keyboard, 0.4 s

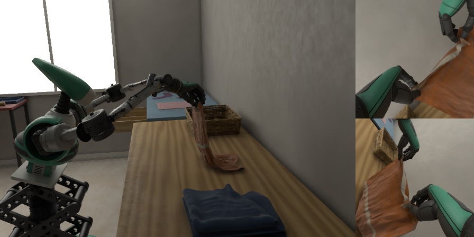R 79 307 1481, 58 81 2, 41 -32 85, 0, tips 23 46 122, 22 65 127, 4 55 125, -12 52 122, -28 54 109. L 56 320 1692, 59 81 5, -80 57 15, 0, tips 17 -38 125, 22 -50 126, 8 -48 126, -12 -47 122, -28 -49 109. Base. Camera 1393, -1 24 97, 100 4 0

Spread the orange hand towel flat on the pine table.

R> a2 f3 w1 L> a3 f3
